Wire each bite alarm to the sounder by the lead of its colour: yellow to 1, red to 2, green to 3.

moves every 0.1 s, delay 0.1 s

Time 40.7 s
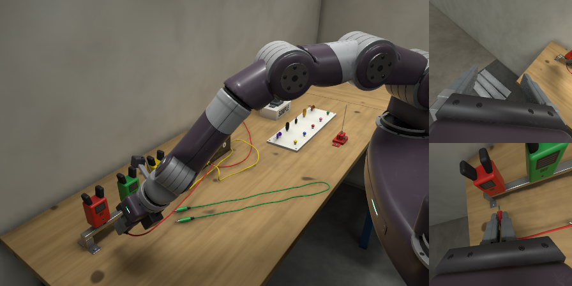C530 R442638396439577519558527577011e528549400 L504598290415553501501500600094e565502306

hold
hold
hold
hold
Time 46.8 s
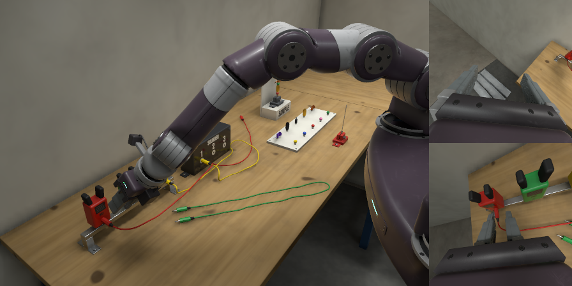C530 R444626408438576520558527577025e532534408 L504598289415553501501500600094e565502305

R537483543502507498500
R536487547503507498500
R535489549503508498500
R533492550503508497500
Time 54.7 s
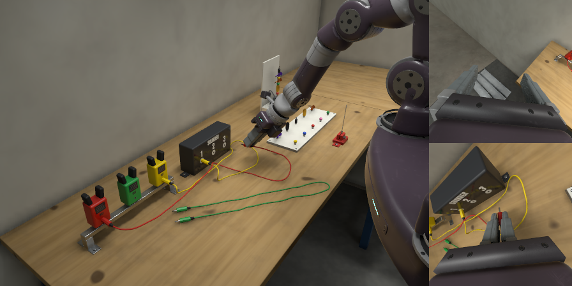C530 R519640489440578518567538564011e578536451 L504598290415553501501500600094e564502305

R471511472505493512500e482512499
R471511489508495511500e482517503
R478508499508497509500e487515502 Le503499503
R487504504506499506500
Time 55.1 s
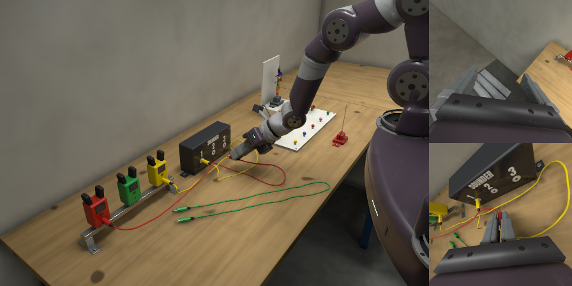C530 R508644482428566520557540572011e571543452 L504598290415553501501500600094e565502306

R494501504504500503500
hold
hold
hold
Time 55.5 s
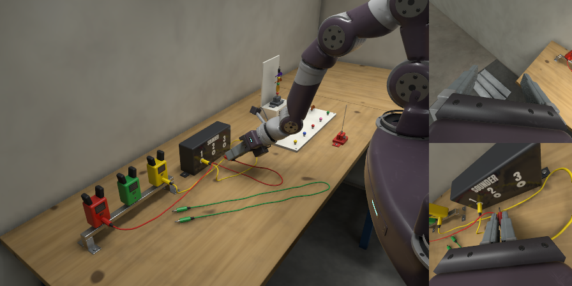C530 R506644483426564522556539573011e570544452 L504598290415553501501500600094e565502306

hold
hold
R500501501
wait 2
R500502500
hold
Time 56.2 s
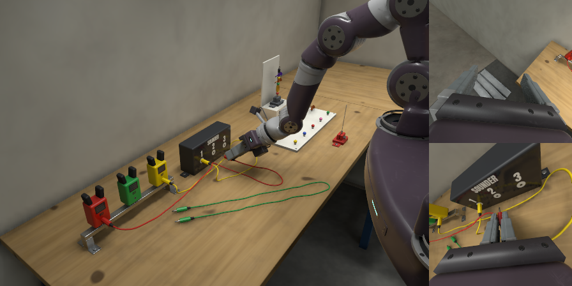C530 R506644483426564522556539573011e570544452 L504598290415553501501500600094e565502306

hold
hold
R497500503
R493499505500499500500e494497506
R491499506e492496507
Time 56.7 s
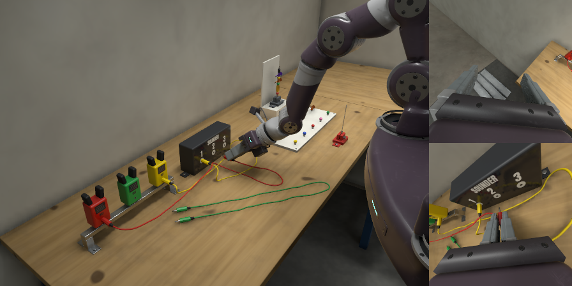C530 R505644484426564522555539573011e569544453 L504598290415553501501500600094e565502306

R491500507e493497506
R492500506
R494500505
R495500504
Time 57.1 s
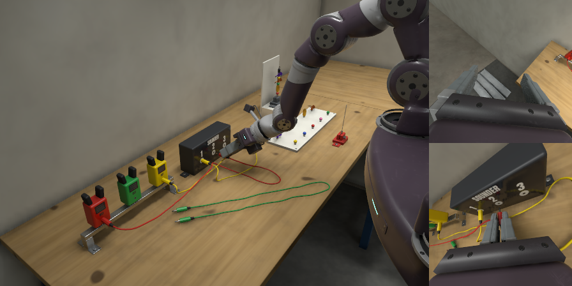C530 R501643486426564521555539574011e566545455 L504598290415553501501500600094e564502305

R496500504
R496501503
R497501503
R498500502
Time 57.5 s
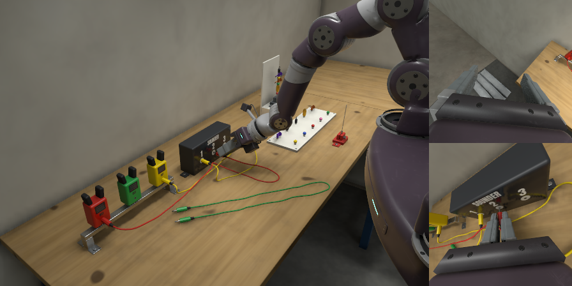C530 R500644488426564521555539574011e565545456 L504598290415553501501500600094e564502305

hold
R499500501
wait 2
R497500502
R496500504
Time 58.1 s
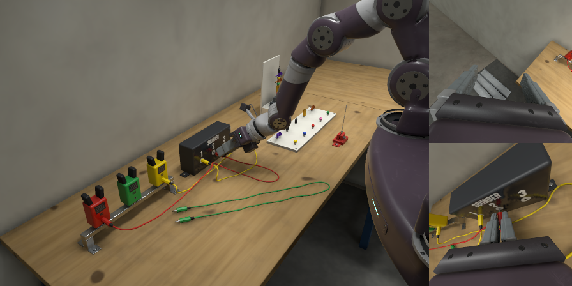C530 R499643488426564521555539574011e565545456 L504598290415553501501500600094e564502305

R494500505
R494500505
R494499505
R493499506
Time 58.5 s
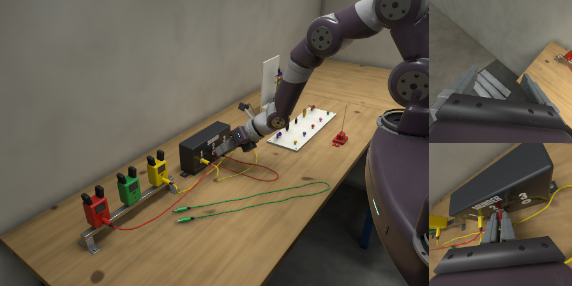C530 R498643489427565520555539574011e564546456 L505598290415553501501500600094e564502305

R492499507
R491499508
hold
hold
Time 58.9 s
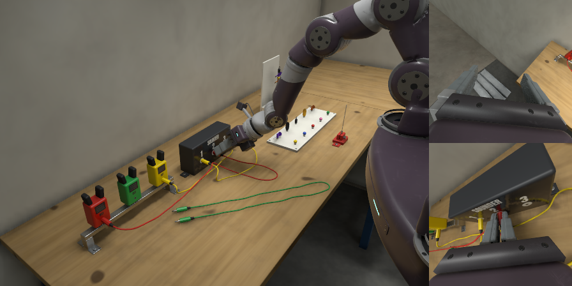C530 R497644490427565520555539574011e564546457 L505598289415553501501500600094e564502305

hold
hold
R497499503
R500500501
R501500499
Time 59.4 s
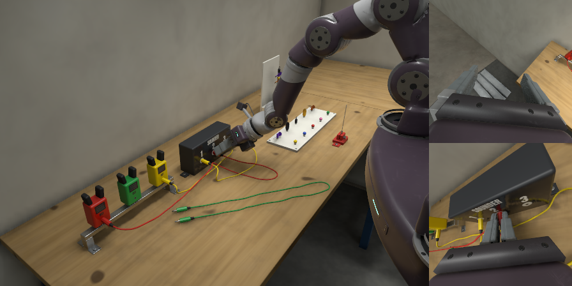C530 R497644490427565521555539574011e564546457 L504598290415553501501500600094e564502305

R502500498
hold
hold
R502501499500500500514
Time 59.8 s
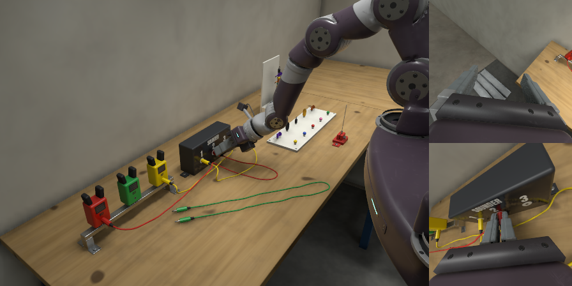C530 R497644490426564521555539574011e564546456 L504598290415553501501500600094e564502305

R501501499
R500500500
hold
hold
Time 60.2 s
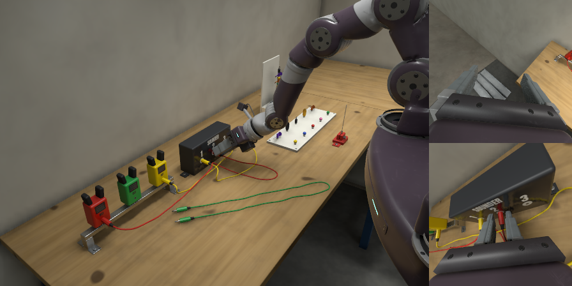C530 R497643490426564521555539574025e564546456 L504598290415553501501500600094e564502305

hold
R501501500
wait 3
R504497499
R507493496
R510486489500499500500
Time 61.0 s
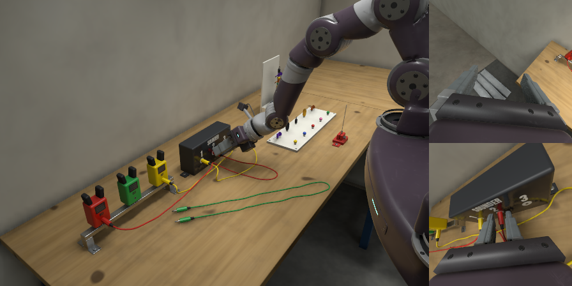C530 R498642489426564522555539574025e565544456 L504598290415553501501500600094e564502305

R512482481500497500500e506474491 Le501498503
R508480470502493498500
R503482461504488496500
R497486456506485494500
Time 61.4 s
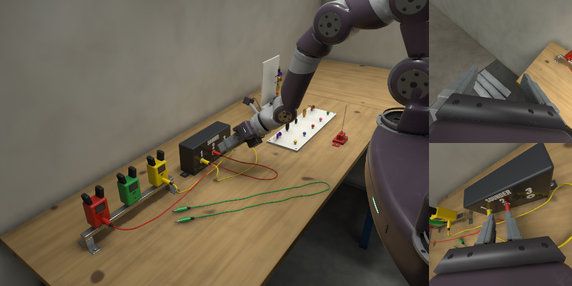C530 R502635480426565518551536578025e568534450 L504598290415553501501500600094e564502305

R493488454506483494500
R491492453506482493500
R489495453506482493500
R487497454506482493500
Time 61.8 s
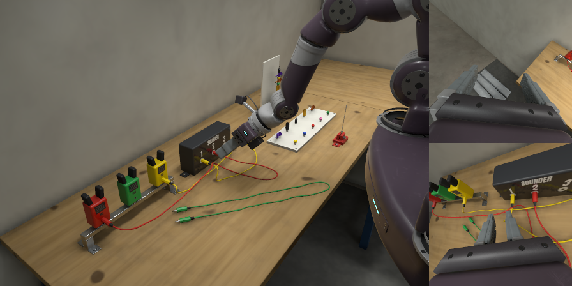C530 R499630460430571507534524591025e567528440 L504598290415553501501500600094e564502305

R486498454506481494500
R485501454506482494500
R484503455506482493500
R483506457506482493500
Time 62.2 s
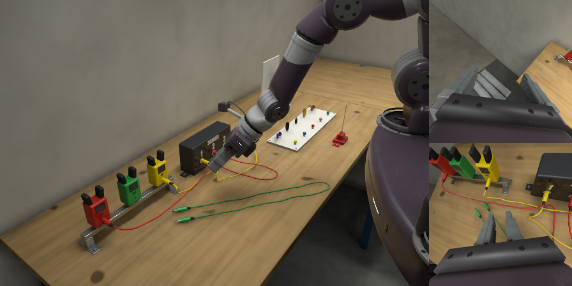C530 R492629441437577497511512599025e562526432 L504598290415553501501500600094e564502306

R483509460506482494500
R485512467506482494500
R488513475506483494500
R493512485504486495500
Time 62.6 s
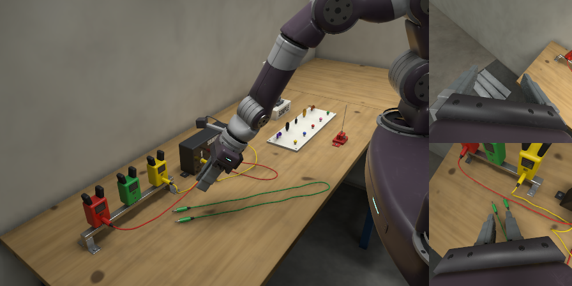C530 R485633426446584490486503599025e551526427 L504598290415553501501500600094e564502306

R496509494503490497500
R499505498
hold
hold
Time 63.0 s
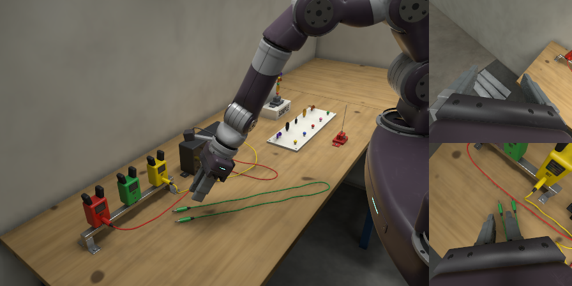C530 R484636423451586487475500597025e547527427 L504598290415553501501500600094e564502305

hold
hold
hold
R499505500
R497509499500499500500
